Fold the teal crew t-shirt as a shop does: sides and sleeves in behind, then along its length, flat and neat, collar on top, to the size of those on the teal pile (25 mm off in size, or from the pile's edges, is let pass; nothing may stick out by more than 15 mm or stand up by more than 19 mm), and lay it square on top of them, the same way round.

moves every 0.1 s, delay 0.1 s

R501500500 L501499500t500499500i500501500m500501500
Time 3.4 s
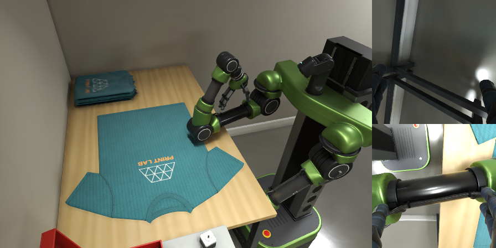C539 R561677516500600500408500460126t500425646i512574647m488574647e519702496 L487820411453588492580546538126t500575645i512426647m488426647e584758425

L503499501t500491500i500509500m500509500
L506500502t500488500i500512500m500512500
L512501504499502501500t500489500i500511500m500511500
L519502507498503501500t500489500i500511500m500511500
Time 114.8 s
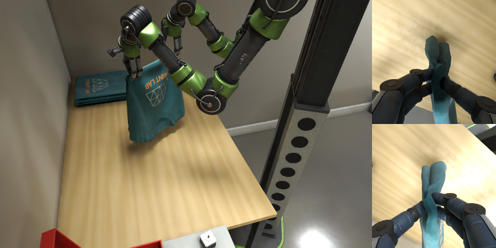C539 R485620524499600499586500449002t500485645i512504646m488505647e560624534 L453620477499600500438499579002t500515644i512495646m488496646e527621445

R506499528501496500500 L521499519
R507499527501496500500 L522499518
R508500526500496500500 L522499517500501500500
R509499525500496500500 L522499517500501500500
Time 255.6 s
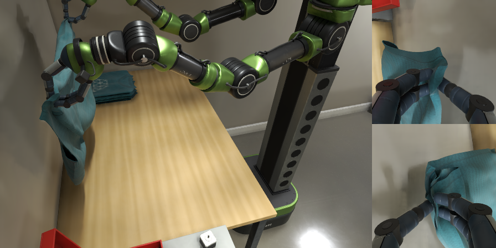C539 R385584518433571479572569501001t500492645i512508645m488511646e503604557 L427584381433571479429430489000t500509645i512491646m488492645e543599436

R499528502 L503529502
R506528503500500499500 L509526504500500499500
R513525505501500498500 L516525506500500498500
R522525508 L523523508501500497500
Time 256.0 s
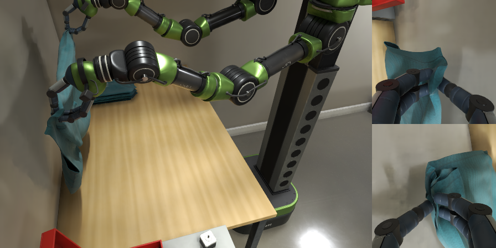C539 R385594518433571479573569501001t500492645i512508645m488511646e505612558 L428595382433572479429431489000t500509645i512491646m488492645e545607437

R527524509501499498500 L528523509501499497500
R531524510501499497500 L531522510501500497500
R531523511502499497500 L531523510501500497500
R530523511502500497500 L530523510501500497500
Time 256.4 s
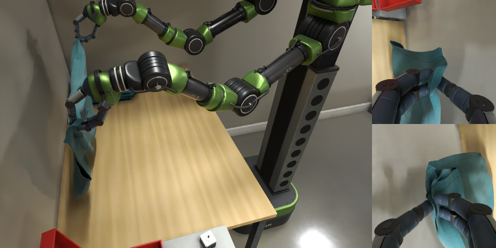C539 R392602521435573479574567503001t500492645i512508645m488511646e509621559 L436603384436574480427433488000t500509645i512491646m488492645e548617438

R528523510502500497500 L528523509501500497500
R526523509501500497500 L526523509501500497500
R525524509501499497500 L525523508
R525524509501499497500 L525523509501500498500
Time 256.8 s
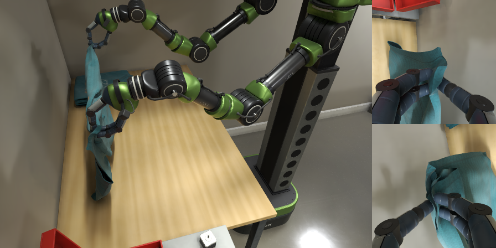C539 R403612524438576481577564504001t500492645i512508645m488511646e517634562 L447612387438576481424436487000t500509645i512491646m488492645e555631441

R526524510 L526522509501499497500
R526523510501500498500 L526522509501499497500
R526523509501500497500 L526522508501500497500
R526523509502499497500 L526523508501500497500
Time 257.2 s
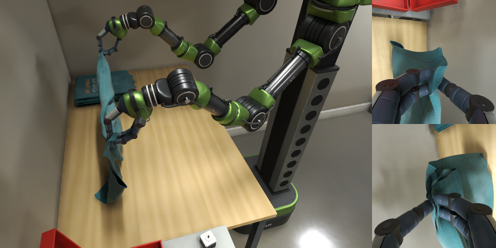C539 R411620527440578481578562506001t500492645i512508645m488511646e522641564 L455620390441578481423438486000t500509645i512491646m488492645e560638443

R526523509502499497500 L525522508501500497500
R526523509 L526523509
R526522510501500498500 L526522509501500498500
R526523510501500497500 L526522509502500497500
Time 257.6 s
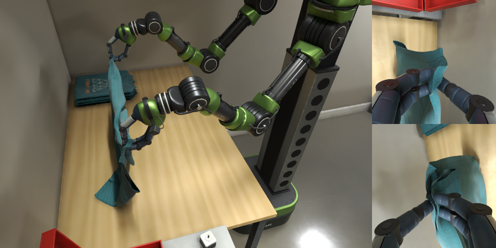C539 R421629530443580482580559508001t500492645i512508645m488511646e531650567 L465629393443580482421441485000t500509645i512491646m488492645e568647447

R526522510501499497500 L526522508
R524521509501499497500 L524521508501499497500
R523520508 L523519507
R519517507501500498500 L519515507501500498500
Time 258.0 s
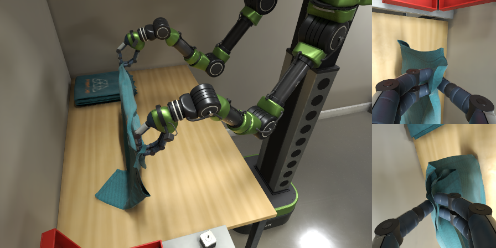C539 R430637533446582483582556509001t500492645i512508645m488511646e538657570 L473637395446582483419443484000t500509645i512491646m488492645e575654450

R516513506501500498500 L516513505501500498500
R511508505 L512508504
R508506503 L508505503
hold
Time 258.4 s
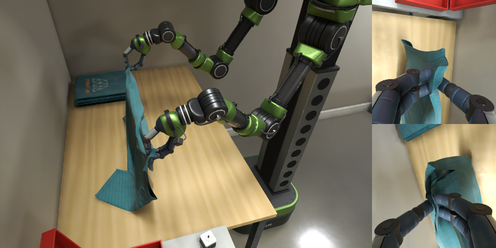C539 R435642535447583483583554509001t500492645i512508645m488511646e541659571 L478642397448583483418445483000t500509645i512491646m488492645e578656452

hold
hold
hold
hold
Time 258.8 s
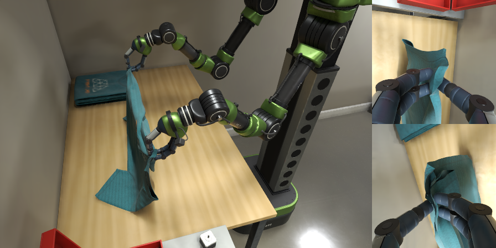C539 R436643535448584483584554509001t500492645i512508645m488511646e542660572 L479643397448584483418445483000t500509645i512491646m488492645e578657452

hold
hold
hold
hold
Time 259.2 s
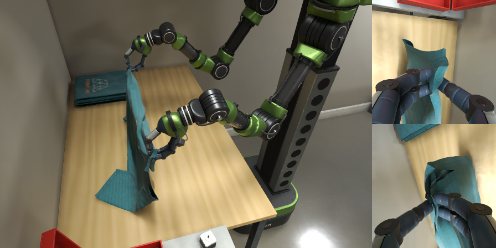C539 R436643535448584483584554509001t500492645i512508645m488511646e542659572 L479643397448584483418445483000t500509645i512491646m488492645e578657452

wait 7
R501499502 L502499500
R502499503
R502499504 L503499499
R502499505 L504499499
R502499506 L505499498
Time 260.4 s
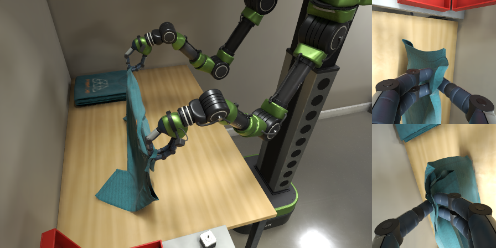C539 R436643535448584483584554509001t500492645i512508645m488511646e542660572 L479643397448584483418445483000t500509645i512491646m488492645e578657452

R502499506501500500500 L505499498
R502499506 L505499498
R502499506 L505499498
R502500505 L504499498
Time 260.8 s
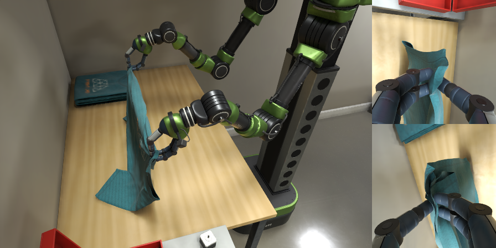C539 R436642537448584484584554510001t500492645i512508645m488511646e543660572 L481643396448584484418445483000t500509645i512491646m488492645e579657452

R502500504
L502498499500500499500
L502498500
hold
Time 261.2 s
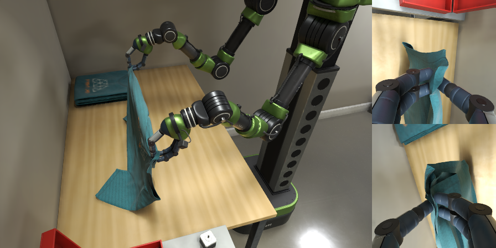C539 R437643538448584484584554510001t500492645i512508645m488511646e543660573 L481643395448584484418446483000t500509645i512491646m488492645e579657451

hold
hold
hold
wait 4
B498500500
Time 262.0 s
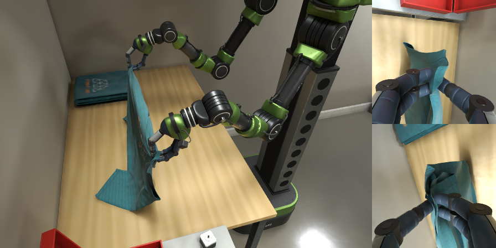C539 R437643538448584484584554510001t500492645i512508645m488511646e543660573 L481643395449584484417446483000t500509645i512491646m488492645e579657451

B489500500
B474500500
B461500500
B457500500
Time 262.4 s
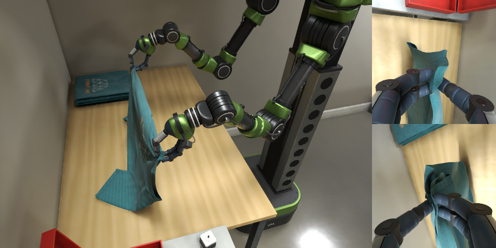C539 R444644540448584484584553510001t500492645i512508645m488511646e552660576 L489644398449584484417447483000t500509645i512491646m488492645e589657454

R506495503 B463500500
B478500500
hold
hold
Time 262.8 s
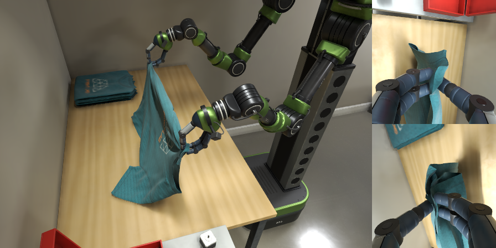C539 R459641545447583484583555510001t500492645i512508645m488511646e562660579 L504641402448584483418445484000t500509645i512491646m488492645e599657457

hold
hold
hold
hold
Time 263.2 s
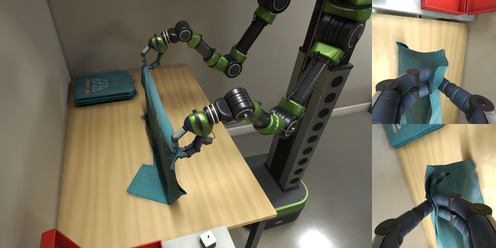C539 R455643544448584484584554510001t500492645i512508645m488511646e562660579 L500643401449584484417446483000t500509645i512491646m488492645e598657457

hold
hold
hold
hold
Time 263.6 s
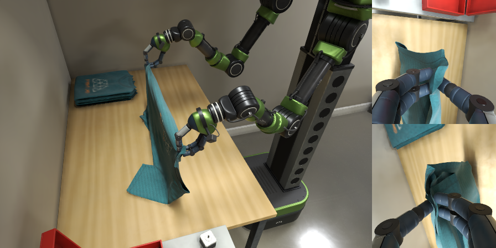C539 R455643544448584484584554510001t500492645i512508645m488511646e562660579 L500643401449584484417446483000t500509645i512491646m488492645e598657457

hold
hold
L502498501
hold
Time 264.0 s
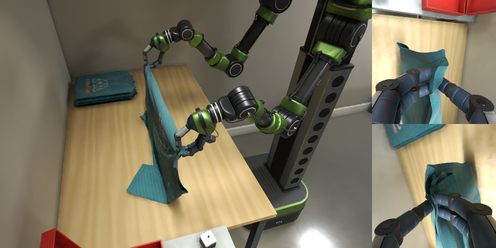C539 R456643544448584484584554510001t500492645i512508645m488511646e562660579 L501643401448584484417446483000t500509645i512491646m488492645e598657457

hold
hold
L501499501
hold
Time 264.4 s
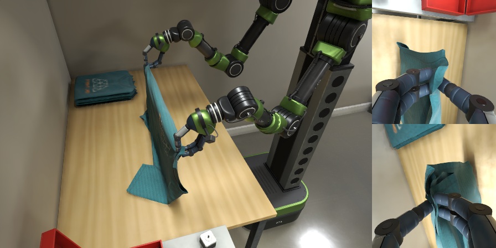C539 R455643544448584484584554510001t500492645i512508645m488511646e562660579 L500643401449584484417446483000t500509645i512491646m488492645e598657457

hold
R502501501 L502500501
R502503501 L503503501
R504507502 L504507502
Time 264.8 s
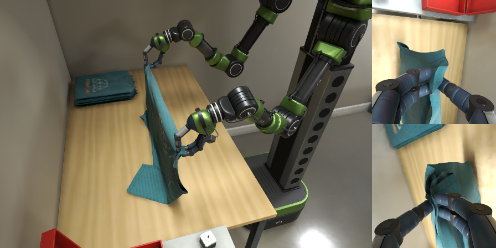C539 R456643544448584484584554510001t500492645i512508645m488511646e562660579 L500643402448584484417446483000t500509645i512491646m488492645e598657457

R505511503 L506510502
R508516503501499499500 L508515503500500499500
R510520504 L510519504
R511523504501499498500 L511523505501500499500
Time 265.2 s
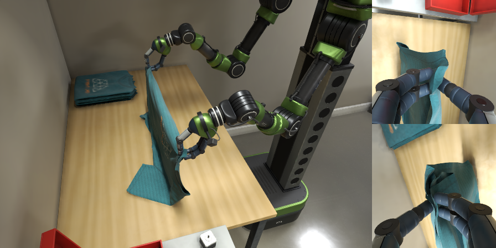C539 R457648544449584484584553511001t500492645i512508645m488511646e565662580 L502648402449585484417447483000t500509645i512491646m488492645e600659459

R513525505 L512524505501500499500
R514525505501499499500 L514525506
R515525505501499499500 L515525506500500499500
R516524505 L516525506500499499500
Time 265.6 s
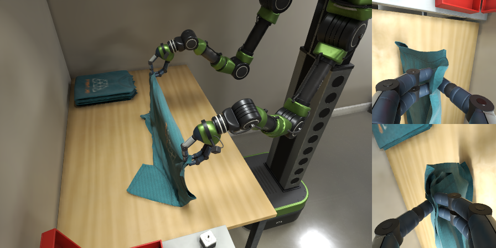C539 R462658546450585485585552512001t500492645i512508645m488511646e573666583 L507658404450585485416448483000t500509645i512491646m488492645e607663463

R517524506500500499500 L517524506
R518524506500500499500 L518524506
R518524506 L518523506501500499500
R519524506 L519523506
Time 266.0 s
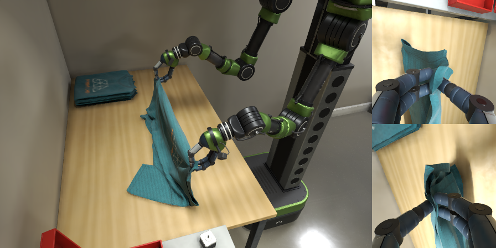C539 R468665547451586485585551513001t500492645i512508645m488511647e579668585 L512666406451586484416449482000t500509645i512491646m488492645e612666467

R519523507501500499500 L519523507
R520523507 L520523507
R520522507 L520522507500499499500
R521523507 L521522507
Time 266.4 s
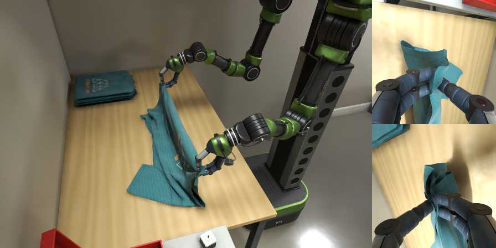C539 R475675549452587485586550513001t500492645i512508645m488511647e590672589 L520675408452586485415450482000t500509645i512491646m488492645e620670473

R521522507500499499500 L521522507
R521522507 L522521507
R521521508 L522521507500500499500
R522521508 L522521507
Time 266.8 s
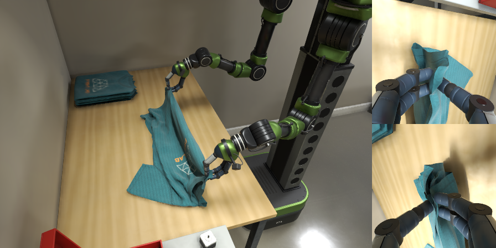C539 R481682551453587485586549514001t500492645i512508645m488511647e597673592 L526682410453587485415450481000t500509645i512491646m488492645e626671478

R523521508501500499500 L522521507
R523521507 L522521507501500499500
R523521507 L522521507
R522521507 L522520507
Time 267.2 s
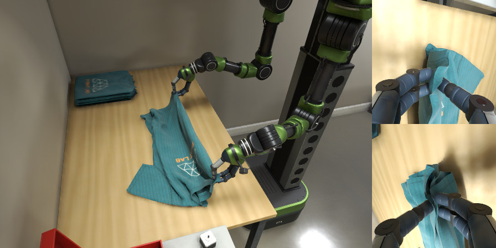C539 R489690554454587486587548514001t500492645i512508645m488511647e606673596 L534690413454587486415452481000t500509645i512491646m488492645e632673483

R522521507500500499500 L523520508500499499500
R522520507 L522520508
R523520507 L522520508
R523520507 L522520507
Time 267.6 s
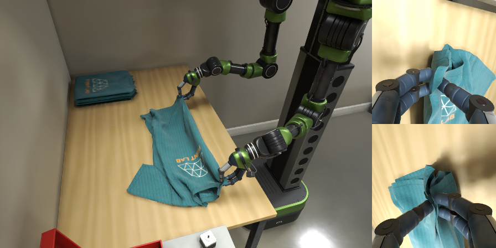C539 R497697556455588486587547514001t500492645i512508645m488511647e615673600 L541697415455588485414452481000t500509645i512491646m488492645e638673489

R523519507 L523519508
R523519507 L523519508
R523519507 L523518508
R523518507 L522517508
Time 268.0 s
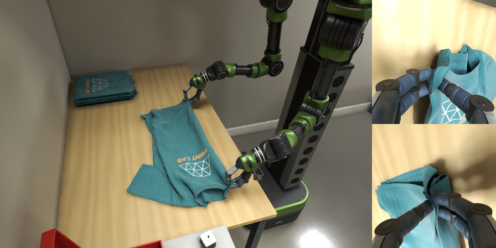C539 R506705559455588486587547514001t500492645i512508645m488511647e625671604 L550705418455588485414452481000t500509645i512491646m488492645e645673497

R521516506 L521516507
R518513505501499500500 L518513506
R515510504 L515510505
R511507503 L510507504
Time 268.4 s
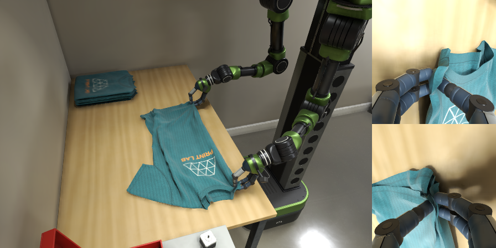C539 R512710560455588486587547515001t500492645i512508645m488511647e630670607 L556710420455588485414452481000t500509645i512491646m488492645e647672501

R507504502 L507505503
R504502501
hold
hold
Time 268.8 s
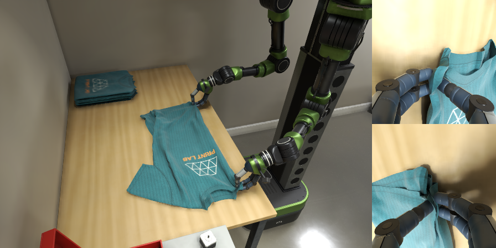C539 R514712561455588486587547515001t500492645i512508645m488511647e633669608 L558712421455588485414452481000t500509645i512491646m488492645e648672503

R501500501
L501499500
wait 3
R500499500 L501500499
hold
hold
R501500500
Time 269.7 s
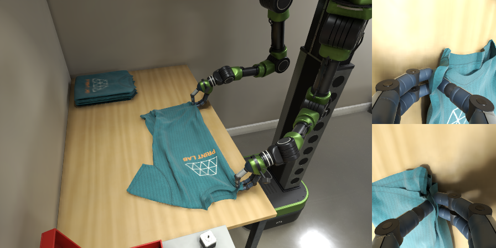C539 R514712561455588486587547515001t500492645i512508645m488511647e633669608 L558712421455588485414453481000t500509645i512491646m488492645e648672503

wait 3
Rt500527482i500481490m500478488 L501499501501500500500t500473483i500521489m500519490
R502499500t500505494i500500498m500497496 Lt500495495i500502497m500500498
Rt500478500i500523501m500520500 L502498501t500521501i500479501m500477502
R503498500500500499500t500468501i500530502m500528501 L502498501t500531501i500471501m500470502
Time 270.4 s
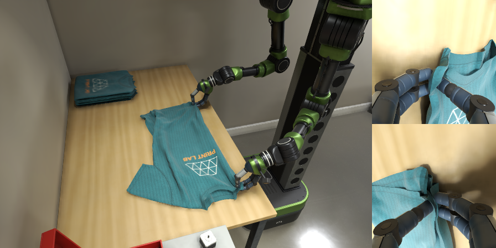C539 R514712561455588486587547515007t500489643i512513645m488514645e633669609 L558712421455588486414453480007t500511644i512487645m488488645e648672503

R503498500t500467502i500530501m500529501 L503498502t500534501i500470501m500469501
R504498501t500483500i500516500m500515500 L503498502t500518500i500484500m500484500
R504498501t500495500i500505500 L504498502500500499500t500506500i500494500
R504497501 L504498502t500499500i500499500
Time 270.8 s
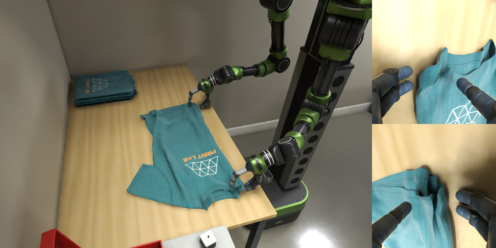C539 R515711561456589486587546515063t500459645i512539646m488539646e633669609 L559711421455588486414453480063t500542645i512461647m488462647e649672504

R504497500 L504498502m500498500
R504497501 L504497502t500499500
R505497501 L505497502m500500499
R506497502 L506497503m500501500
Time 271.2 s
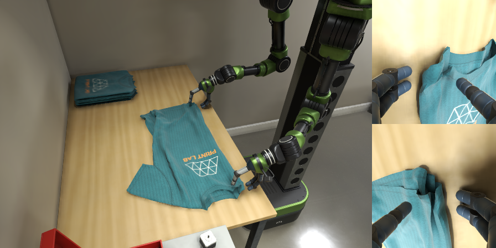C539 R517710561456589486587546515063t500460645i512539647m488539646e634668610 L560710422456589486414454480063t500540645i512461647m488460647e649672504

R508497502 L507497503
R509496503 L508496503501500500500
R509496503500501499500 L509495503
R508495503 L509495503500500499500
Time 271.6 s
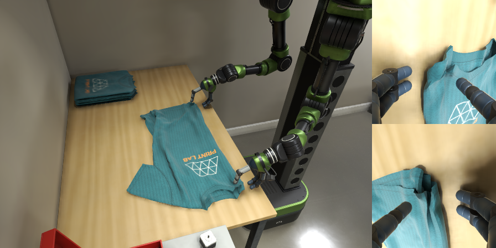C539 R519709562456589486588546515063t500460645i512539647m488539646e636667611 L563709423456589487414454480062t500540645i512461647m488461647e650671507

R508495503 L509495502500500499500
R508494503 L508495502
R507494502 L507494502
R505493502500500499500 L505493502
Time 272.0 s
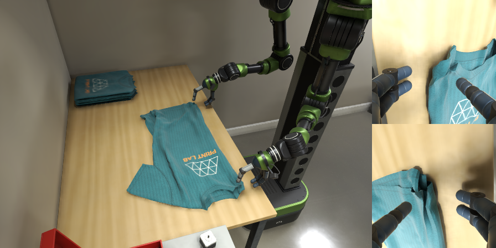C539 R522708563456589486588545514063t500460645i512539647m488539646e638666612 L566708424456589487413455480062t500540645i512461647m488461647e650671508

R503492501 L503492501500500499500
R501490501501499497500 L501490500501500497500
R499487499501499497500 L498486499501500496500
R496483499501500496500 L496483498501500496500
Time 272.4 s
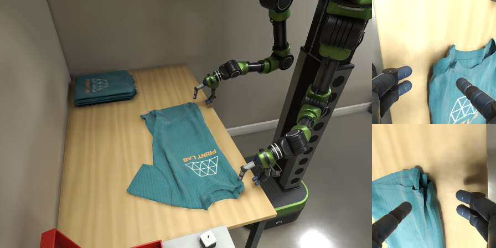C539 R523704563459590487589543515063t500460645i512539647m488539646e638666612 L566704424459590487412457479062t500540645i512461647m488461647e650671507

R494480498501500496500 L494480498501500496500
R493478498501500495500 L493478497502500496500
R492479498502500495500 L492478497502500495500
R491480497502500495500 L491479497502500495500
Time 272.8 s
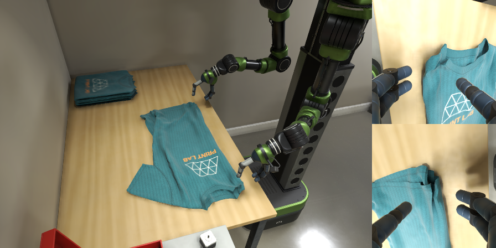C539 R521698562463592488591538515062t500460645i512539647m488539646e634668610 L564698423463592489410461479062t500540645i512461647m488461647e648672504

R490484497502500496500 L490483497501500495500
R489487497501500496500 L490486497501500496500
R488490497501500495500 L489490496502500496500
R487491496501500495500 L488491496502500496500
